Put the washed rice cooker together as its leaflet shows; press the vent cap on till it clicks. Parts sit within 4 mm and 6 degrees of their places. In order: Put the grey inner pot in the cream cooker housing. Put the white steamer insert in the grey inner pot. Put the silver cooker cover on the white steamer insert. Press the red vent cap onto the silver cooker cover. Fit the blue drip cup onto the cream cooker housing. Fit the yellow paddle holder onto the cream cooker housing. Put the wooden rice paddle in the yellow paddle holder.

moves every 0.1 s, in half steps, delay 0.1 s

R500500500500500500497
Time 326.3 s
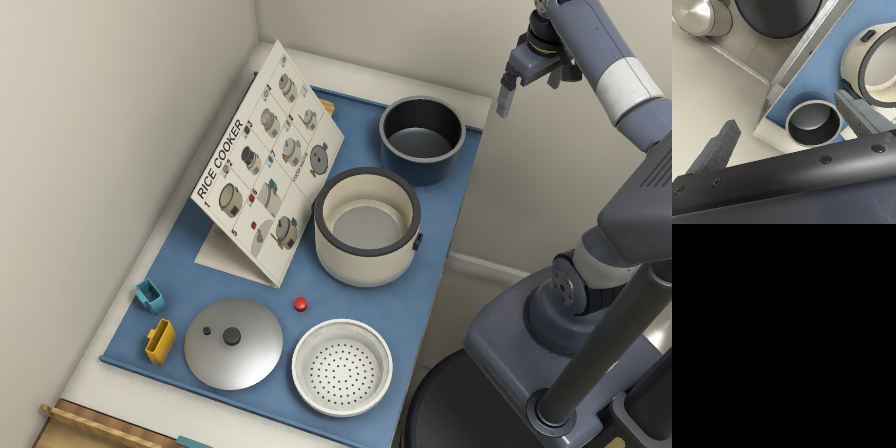C558 R587745463500600499417499444110e617690384

R499508504499502501500
R497520511499506504488
R494542523497516508500
R489566532493526513485
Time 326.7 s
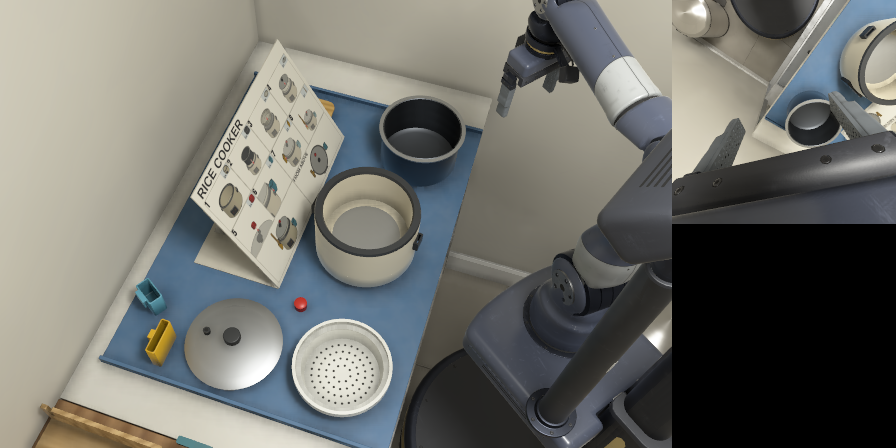C558 R586750465497600498414496449096e616689387

R485576539491534517500
R485576539493538521483
R485570536495538524500
R485568534497540523482
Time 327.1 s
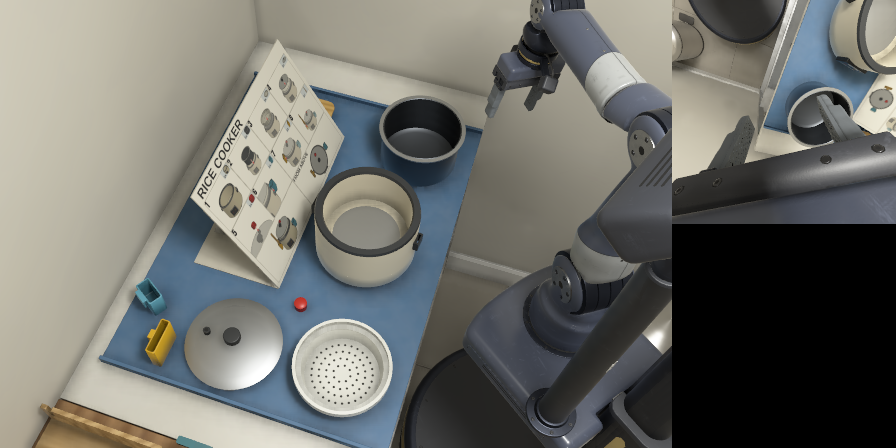C558 R583766473481598494405480474070e613689396

R485564534497540523500
R487566535498540524483
R487566538501540524500
R487568538504540524485
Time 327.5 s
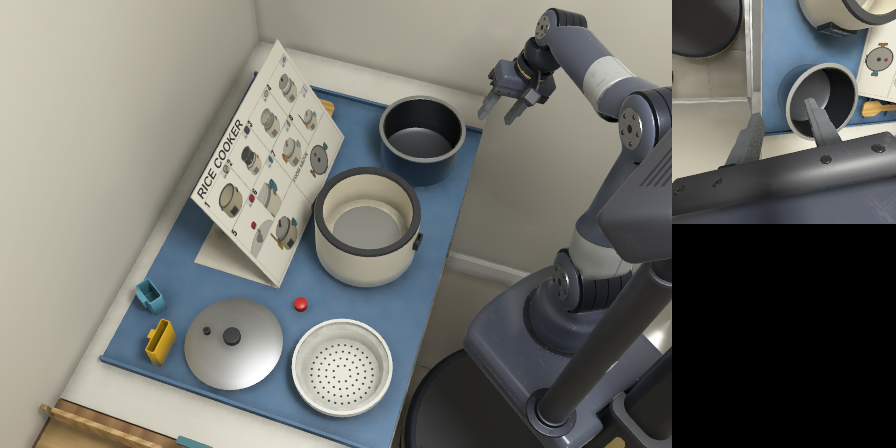C558 R580779480466594499406466500045e612690403

R485572539507536521500
R487578541507536521494
R489566535505528517500
R494548525504518510500
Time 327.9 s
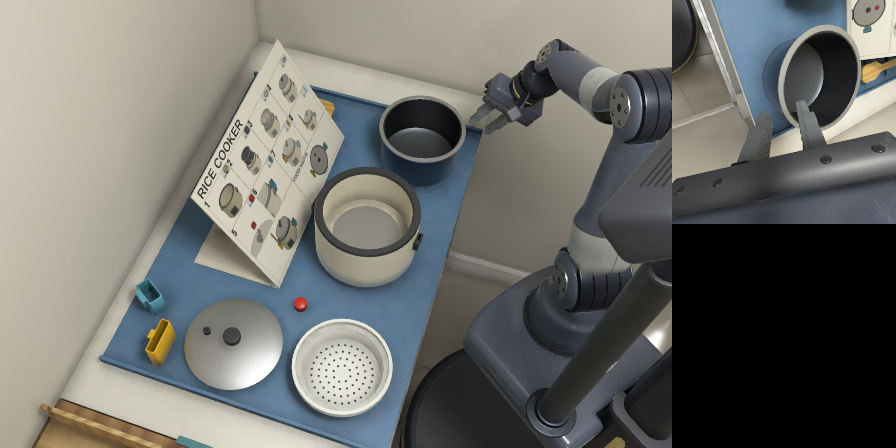C558 R576797489452587514417450525030e612692416

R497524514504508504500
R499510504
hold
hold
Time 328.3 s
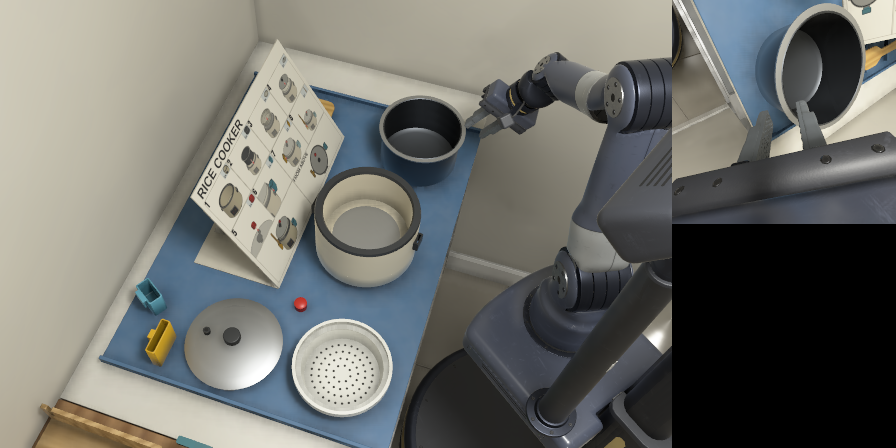C558 R576800491451586517419448527030e611693418

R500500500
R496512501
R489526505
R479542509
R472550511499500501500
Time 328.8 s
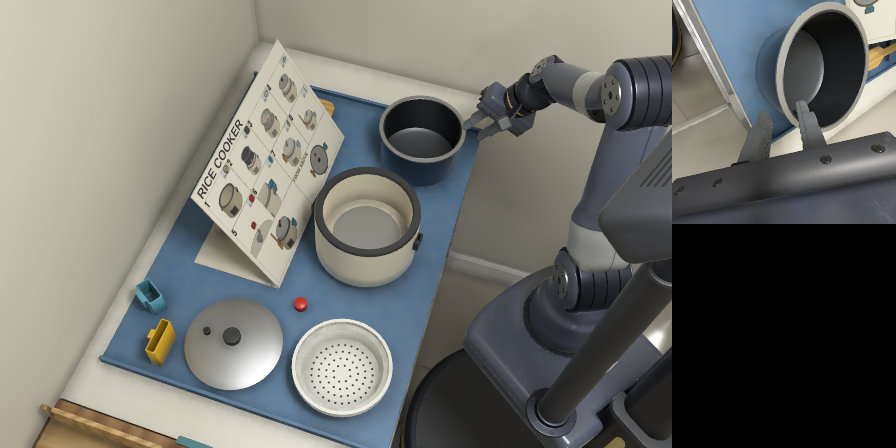C558 R574804492451586517419448527030e610694423

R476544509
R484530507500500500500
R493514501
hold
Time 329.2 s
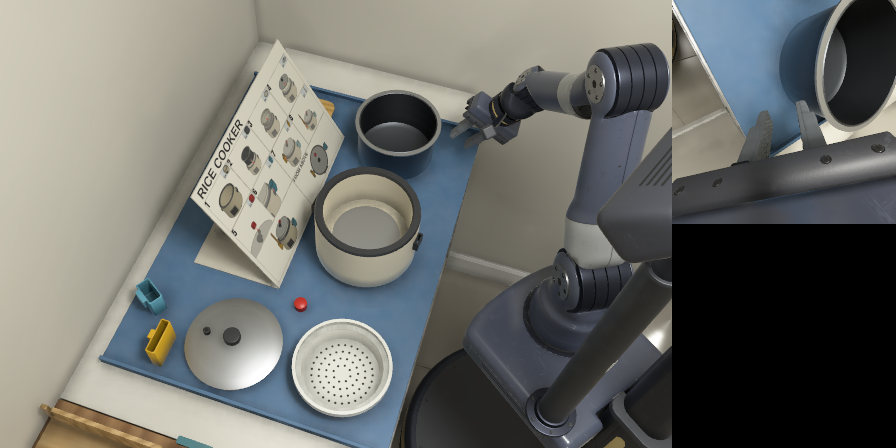C558 R569813493451586516419449528030e608697430

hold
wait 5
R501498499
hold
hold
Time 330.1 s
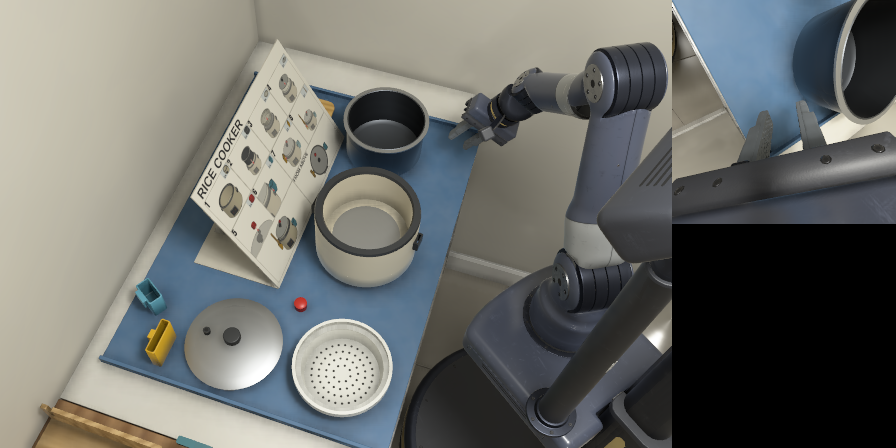C558 R569812493451586516419448528030e608697430

hold
R506490497
R509480497
R500472500
R483466505
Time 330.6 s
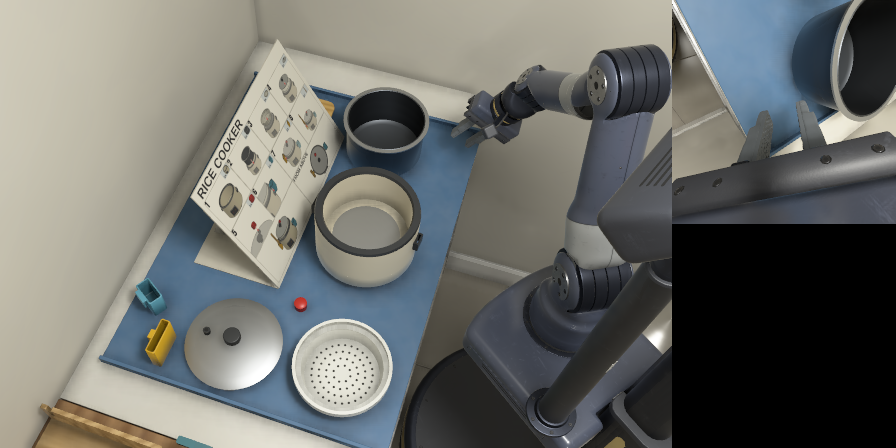C558 R570809493451586516419448528030e608696427

R459460515
R439458520
R446468519
R464480512500500500500
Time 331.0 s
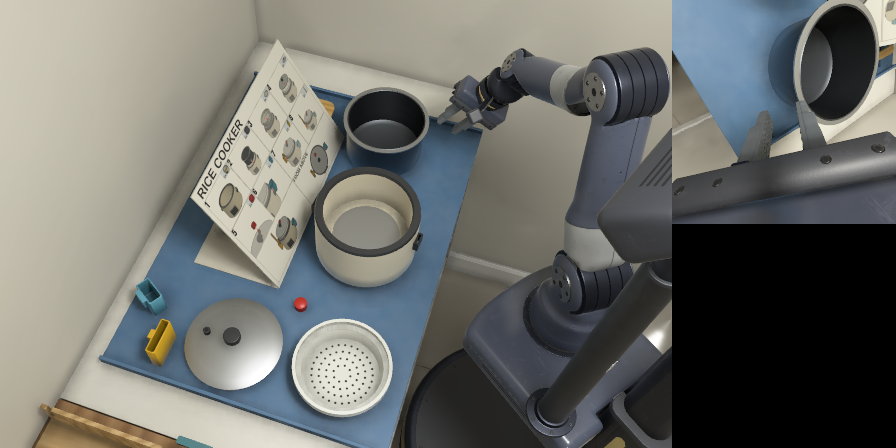C558 R560801496451586516419449528030e606695425

R483492505
hold
hold
hold
R496510501
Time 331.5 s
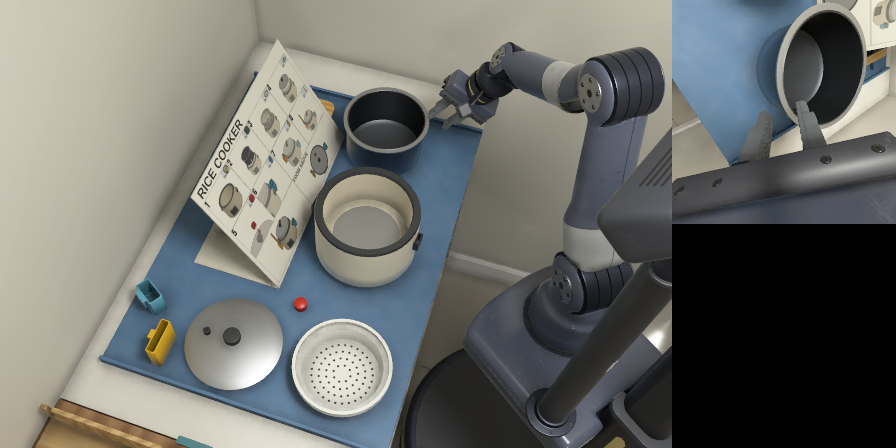C558 R557800497451586516419449528030e604695425

R486526505
R476542509
R470552509
R474544508
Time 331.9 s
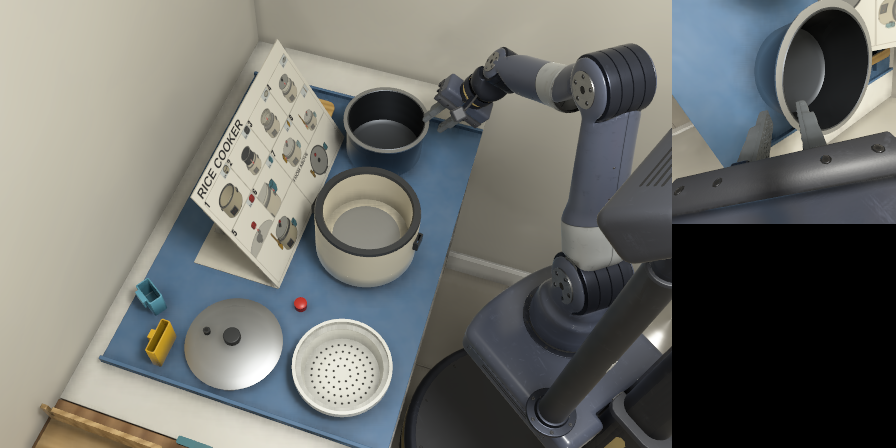C558 R553807499451586516419449528030e601699432

R484528507
R493512501
hold
hold
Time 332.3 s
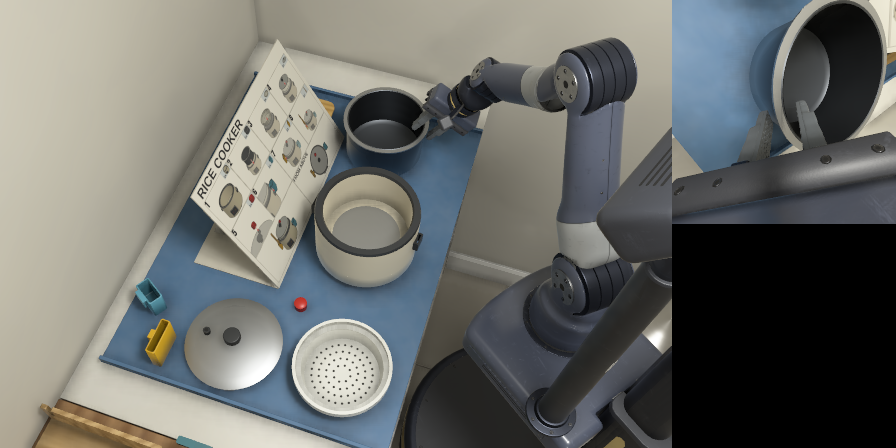C558 R550813500451586516419449528030e599701435

hold
R503498500500500500470
hold
R501500499
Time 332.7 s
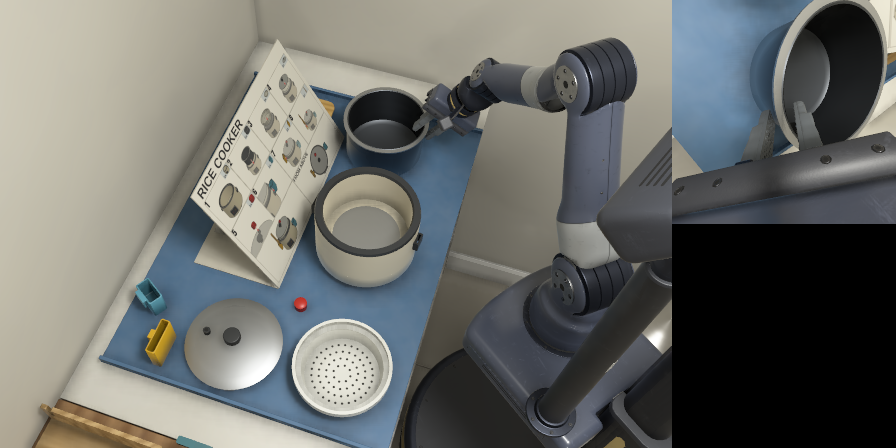C558 R550812500451586516419449528016e599701435

hold
hold
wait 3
R501484499
R501464499500500500500
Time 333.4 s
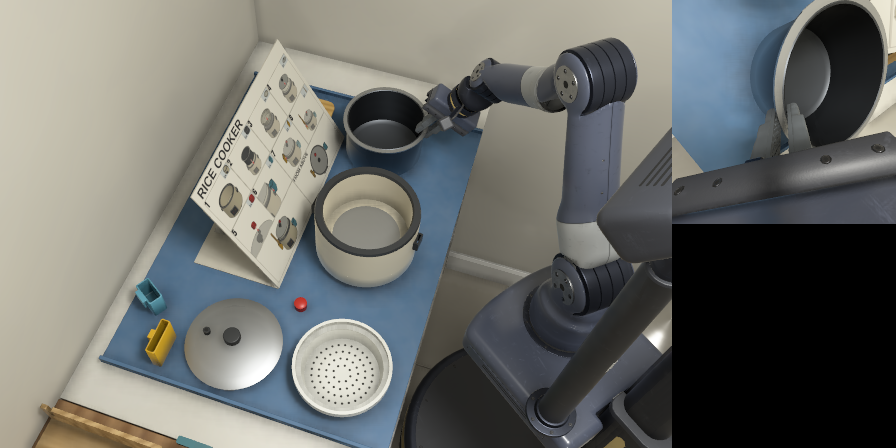C558 R550812499452586516419449528011e599700434

R500430497501494501500
R499400493503486503500
R497382486503480503500
R496376479500474503500
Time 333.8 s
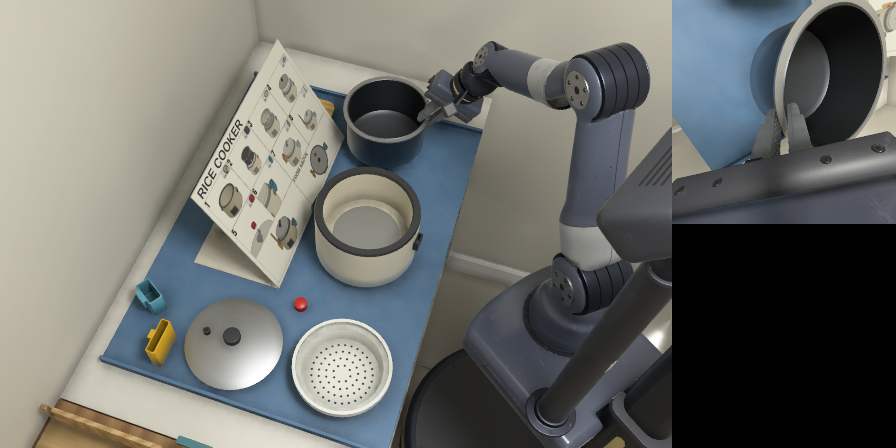C558 R550796498451586513417449522011e603695424

R491380464500468503500
R485390445501464501500
R476422415501464501500
R468456392500464503500
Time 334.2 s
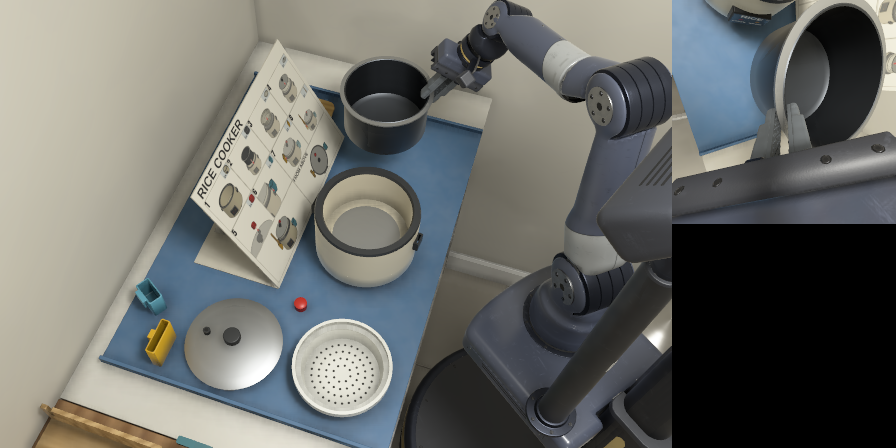C558 R548772489449586501414449501011e606691412

R464480376500464503500
R464496373500464503500
R467504379500470503500
R471506389499476501500
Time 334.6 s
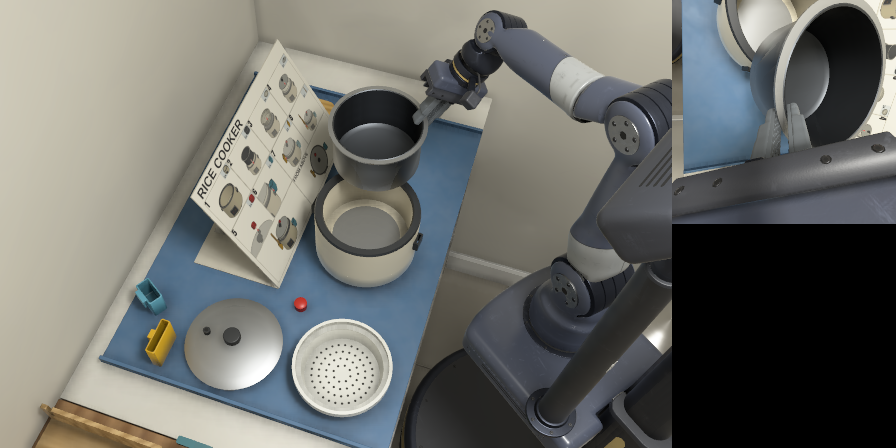C558 R541769463451586488417449479011e610689399

R479504420499484501500
R485504450497490503500
R493502476
hold
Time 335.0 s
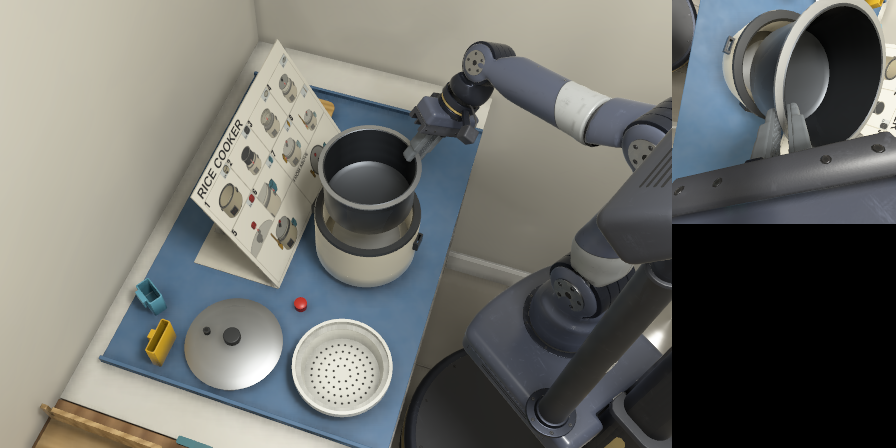C558 R537770448452586483419449471011e613689395

hold
hold
R501510499
R501526496
R501546496
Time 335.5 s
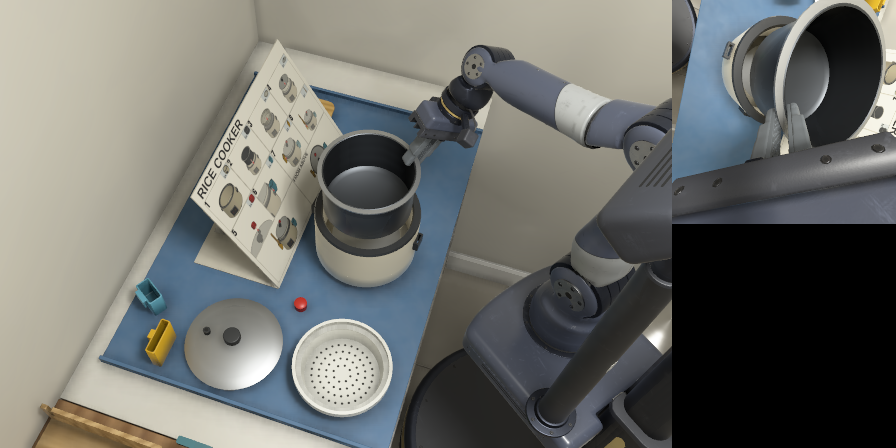C558 R537772447452586483419449471011e612689395

R501564499
R501570499
R503570500
R501562499500500500500
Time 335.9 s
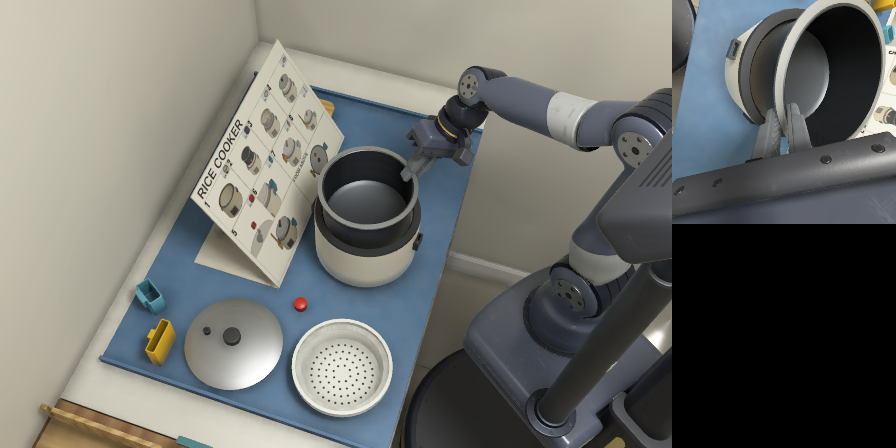C558 R537786447452586483419449471011e608690401

R500550500
R500532500
R500518500
R501508499
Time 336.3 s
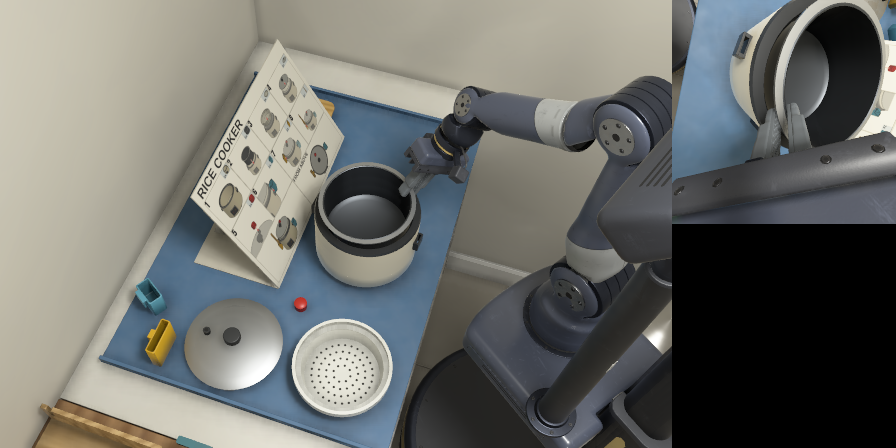C558 R537796447452586483419449471011e604690406

hold
hold
R500496500
hold
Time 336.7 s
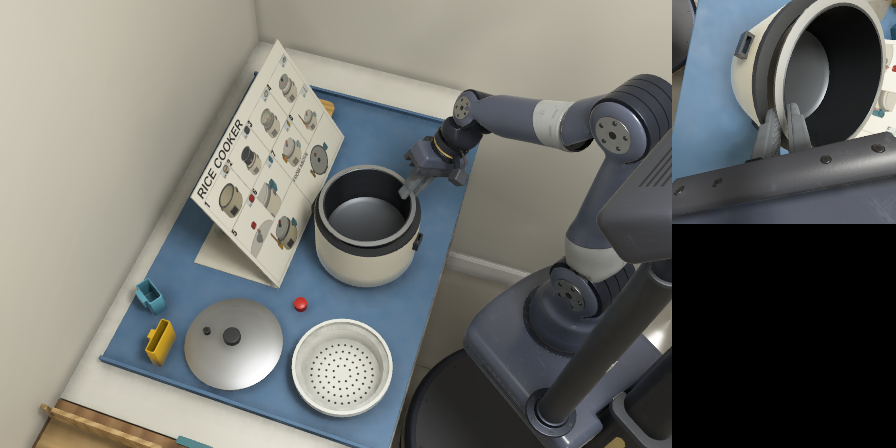C558 R537797447453586483419449471011e604690406

hold
R500498500499500501510
R500498500499500501504
hold
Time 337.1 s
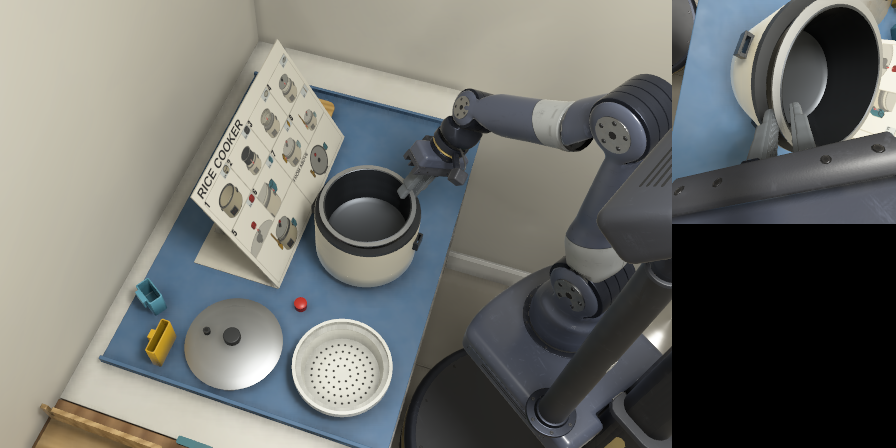C558 R537797447453586482419449471018e604690406

hold
hold
hold
R506492500
R511480503
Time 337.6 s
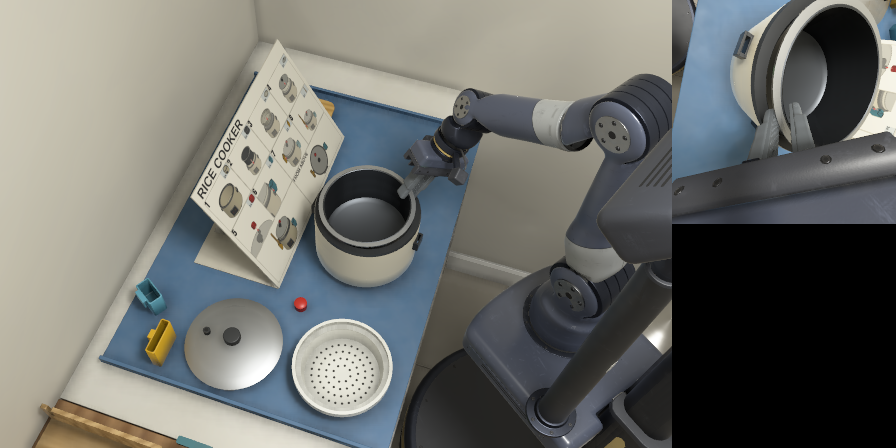C558 R537796447452586482419449471015e605690406

R520464506
R525456509
R524460508
R520468506
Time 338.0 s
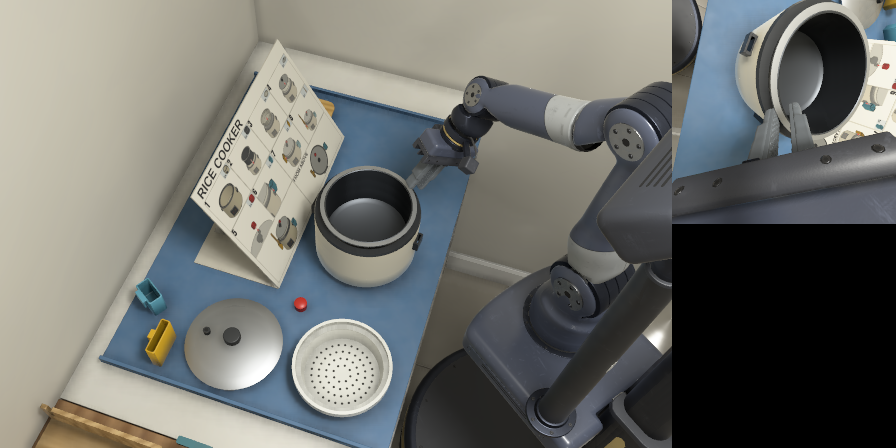C558 R542788448452586482419449471015e609690401

R511482503
hold
hold
hold
hold
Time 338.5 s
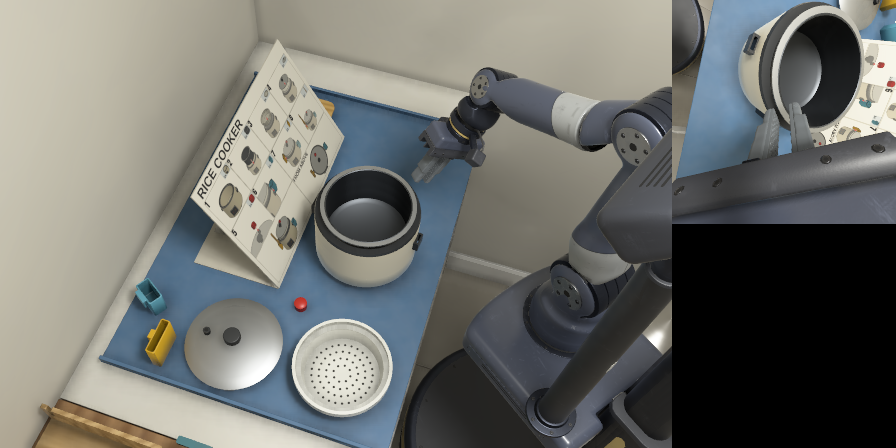C558 R543786449452586482419449471015e610689399

B500500503
B500500511
B500500523
B500500535
B500500546
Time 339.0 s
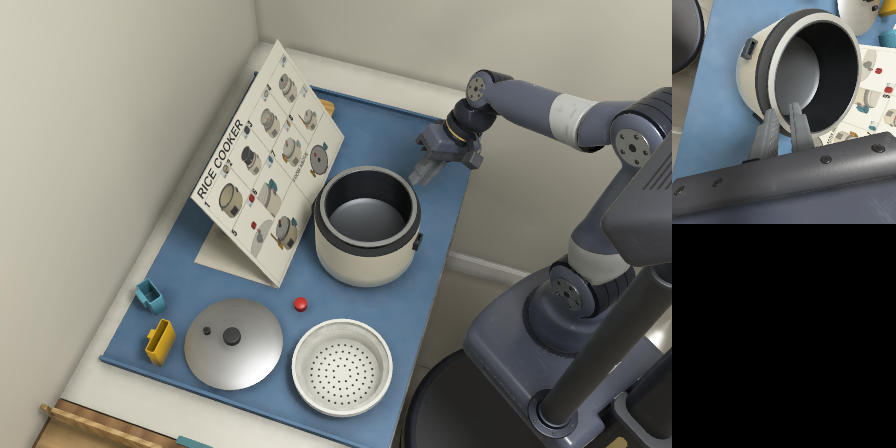C558 R541786446453586481420449468015e609689399

B500500556
B500500565
B500500570
B500500575
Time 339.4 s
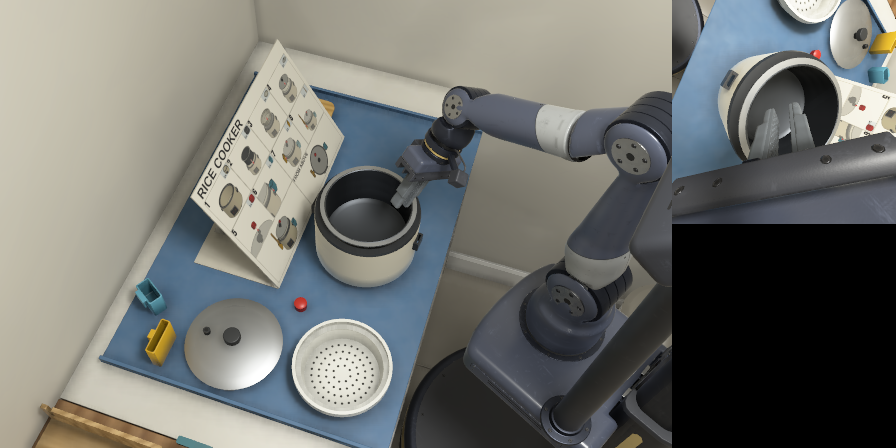C558 R531786432457586473426449456015e607689397

B500500579
B500500577
B500500575
B500500573
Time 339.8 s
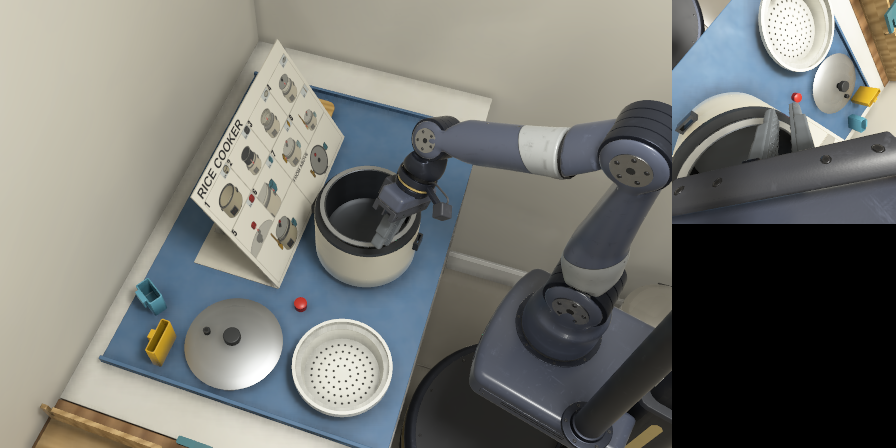C558 R521786407465586463440449438015e603689392

B500500566
B500500560
B500500549
R500498502 B500500540
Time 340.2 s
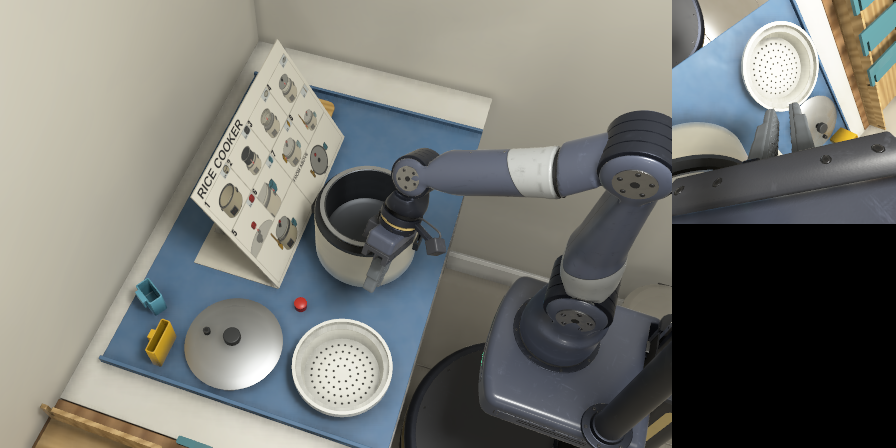C558 R518786387473586457453449428015e601689388

B500500529
B500500515
hold
hold
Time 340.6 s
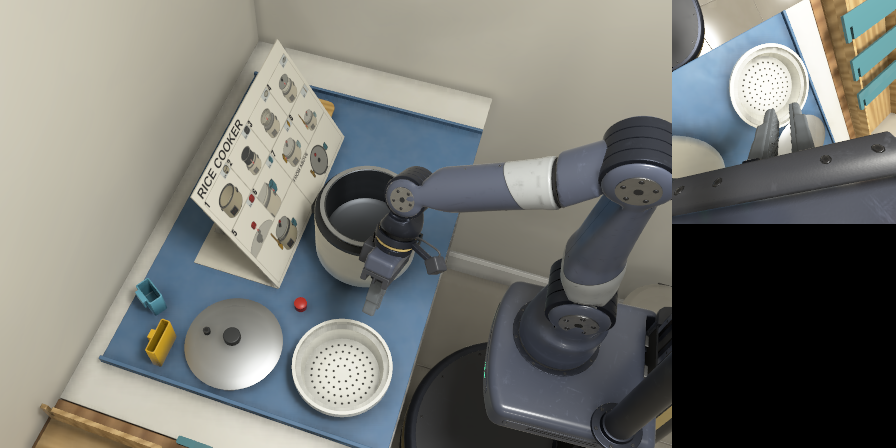C558 R518786380476586455458449425015e601689387

hold
R504514500504506498500
R508534500510514494505
R512556499519526487500
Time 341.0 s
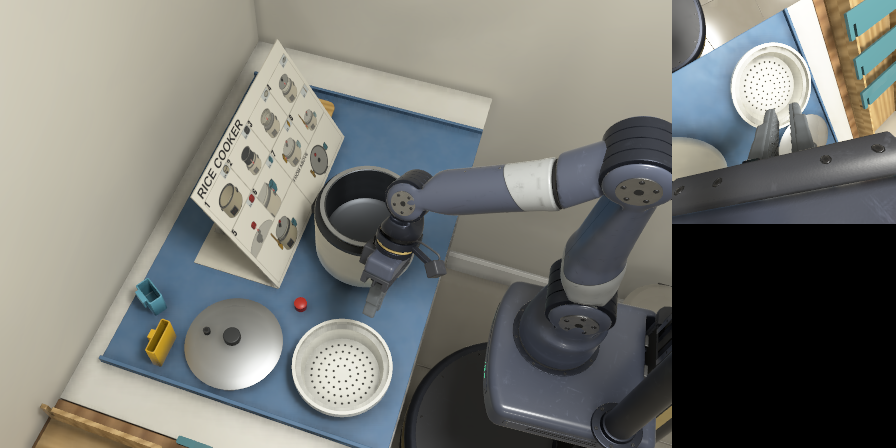C558 R518789380476588459454452425017e601689387

R516574501527540479506
R518576501529546475500
R520572501527546473504
R522572501525544471500
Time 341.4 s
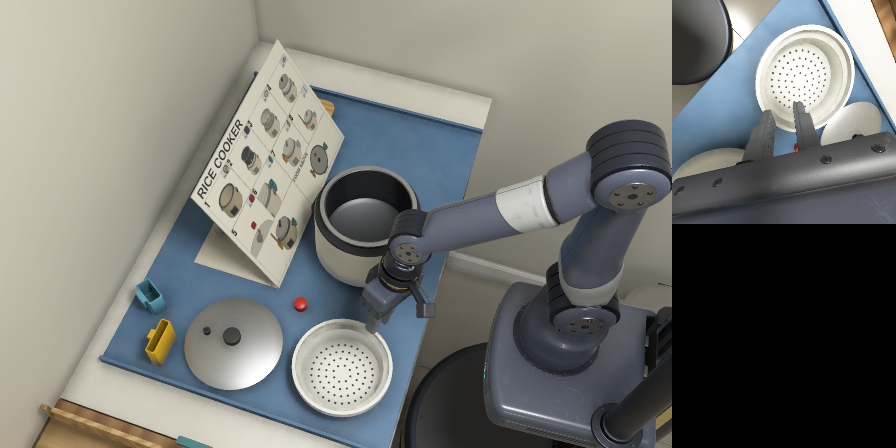C558 R522805380484598485426478437027e594690385

R522576501523544469500
R516560499515534477500
R512542497509522486500
R508520500
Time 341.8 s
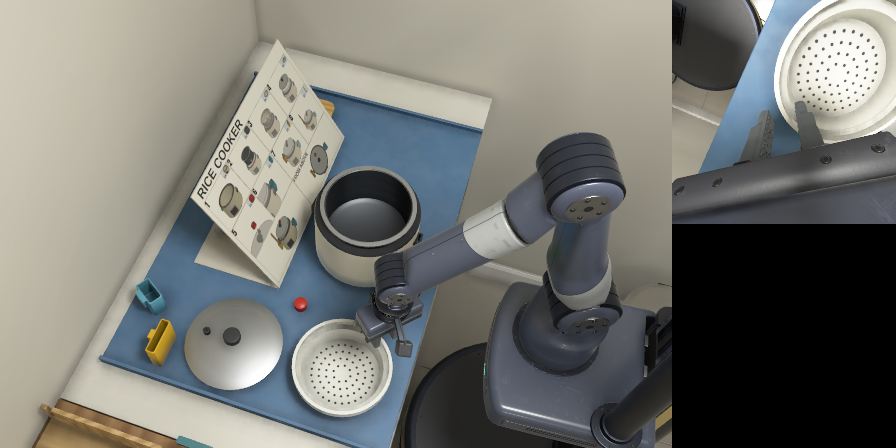C558 R526818380498600500411498454027e582693383

R504506502500502498500
R502498502
hold
R500500500
R502514502
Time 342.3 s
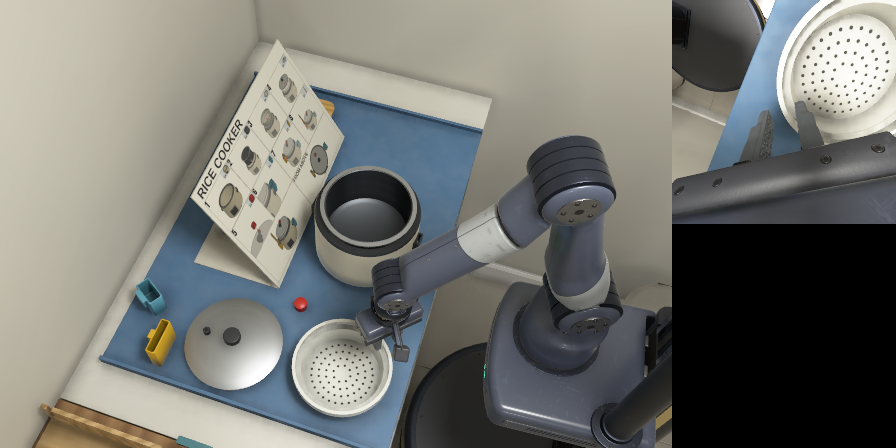C558 R526819380500600501410501457027e579694383

R504528504
R504534504
R502530502
R502518502
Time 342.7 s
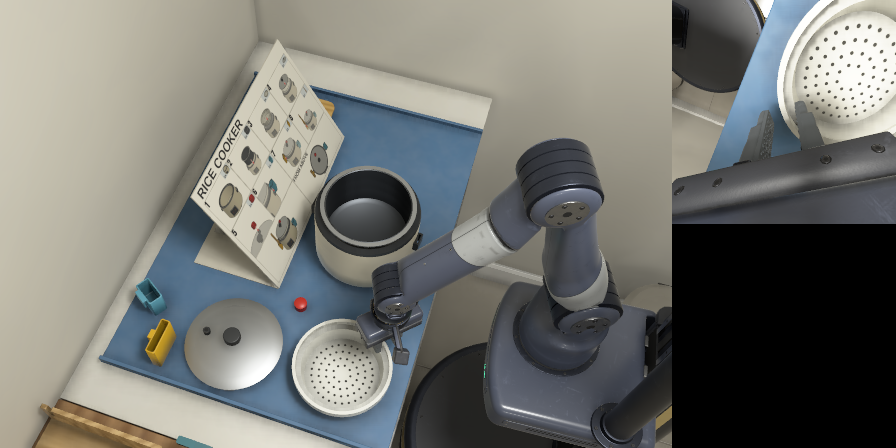C558 R527824380500600501410500456027e574695383

R502504502498500500500
hold
hold
R500500500500500500473
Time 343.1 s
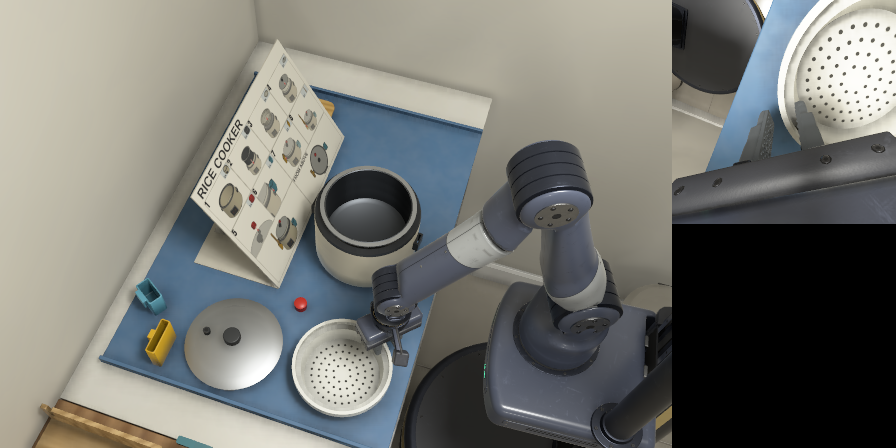C558 R527827380500600500410500457027e572696383

hold
hold
hold
hold
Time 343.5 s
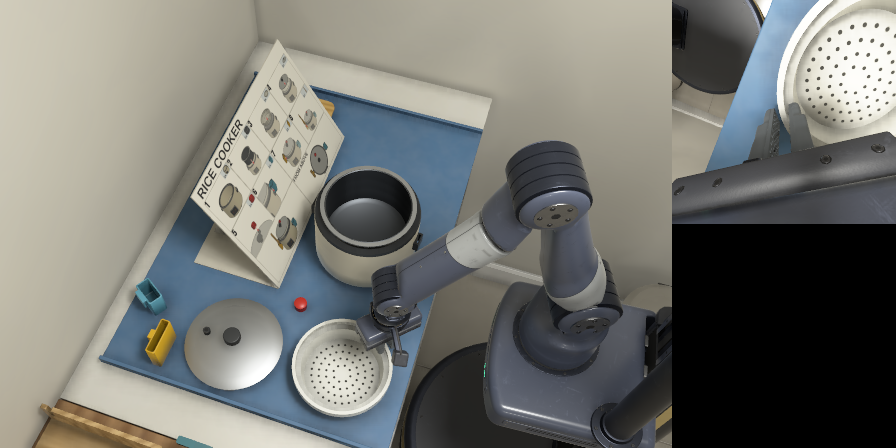C558 R527827380500600500410500457006e572696383

hold
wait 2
R502486500
R502468502500502500500
R500440504500512502500
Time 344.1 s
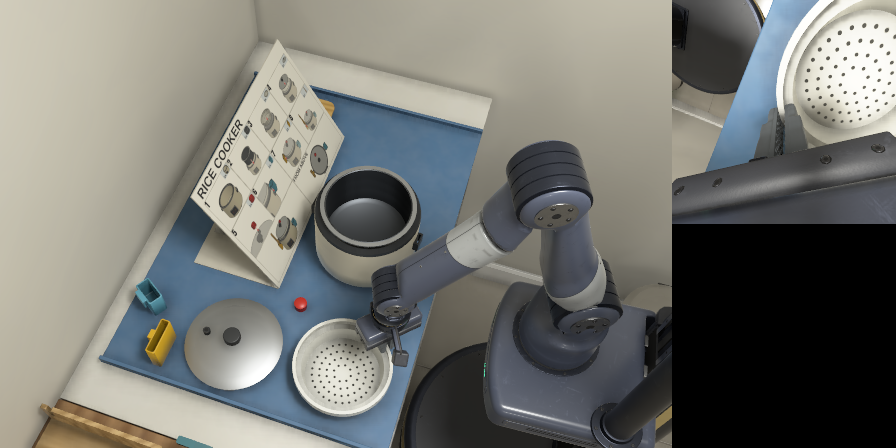C558 R527825380501600500410501457006e575695383

R500416506500526502500
R502398508500540500500
R505392512500552500500
R505398516500558500500
